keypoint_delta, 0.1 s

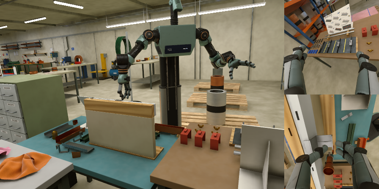R -132 287 1180, -3 100 -2, 50 3 87, 19, tips 0 -18 145, 12 17 146, -12 18 147. L 657 187 1275, 3 39 -92, -84 52 19, 126, tips 0 75 145, 12 -74 147, -12 -74 147. Base. Camera 614, -1 23 97, 100 6 0

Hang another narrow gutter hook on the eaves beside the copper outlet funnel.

R499500505494500496502501502t500497500i500503500m500502500 L500500500 B500500500
